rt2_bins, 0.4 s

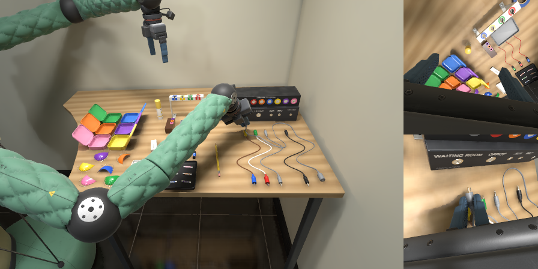R 1013 -449 48, 60 10 -80, 71 -52 47, 13. L 814 -140 285, 0 0 -100, 0 -100 0, 110. Camera 473 -1019 573, 41 69 -60, 84 -54 -5

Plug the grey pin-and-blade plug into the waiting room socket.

0 132 139 126 128 128 126 247 128 128 128 128 128 128 0
